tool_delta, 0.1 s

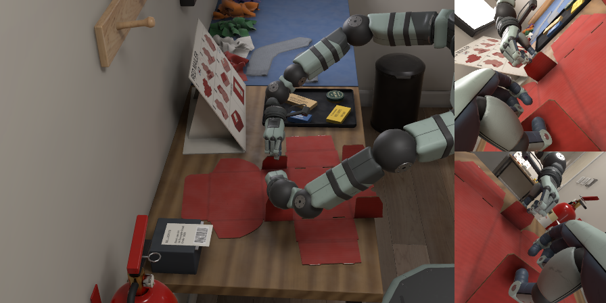R 90 1044 1470, -2 93 -38, -20 -37 -91, 11, tips 14 22 91, 15 56 91, 5 36 63, -8 34 55. L 87 1044 1312, 1 93 38, 13 37 -92, 11, tips 14 -22 91, 14 -56 91, 5 -37 63, -9 -34 55. Base. Camera 1105, -3 57 82, 100 5 0

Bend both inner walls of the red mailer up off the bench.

R496473477510498500499t501501499i500500500m500500500r500500500 L495525477490499500499t500499500i500500500m500500500r501500500 B500500500
